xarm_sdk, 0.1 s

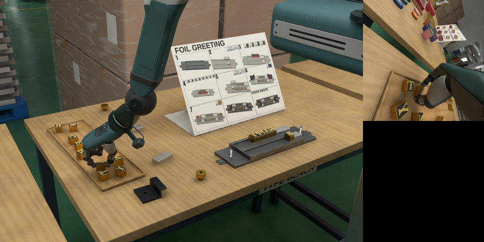R 511 389 886, 27 -14 -95, 46 89 0, 11, tips 16 29 124, 15 65 125, 7 43 69. Base. Camera -369 705 1450, 76 -49 -43, -54 -84 1
arm.set_servo_cartesian([510.5, 388.5, 885.8, 179.9, 17.5, 152.7])
arm.set_gripper_position(96)
arm.move_thumb(15.5, 28.7, 124.3)
arm.move_index(15.5, 65.5, 125.4)
arm.move_middle(6.7, 43.5, 68.9)
base.move(0.0, 0.0, 0.0)

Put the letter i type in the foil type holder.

arm.set_servo_cartesian([506.7, 374.8, 918.0, 179.9, 17.6, 151.7])
arm.set_gripper_position(0)
arm.move_thumb(16.0, 33.0, 123.4)
arm.move_index(16.3, 61.2, 124.4)
arm.move_middle(6.7, 43.9, 66.8)
base.move(-0.1, 0.0, 0.0)
